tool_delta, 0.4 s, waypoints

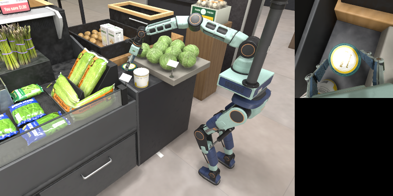R -136 706 1403, -36 93 9, 23 0 97, 115. Camera 1584, 0 58 81, 100 0 0

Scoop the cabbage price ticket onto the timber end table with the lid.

R486459417500499500490
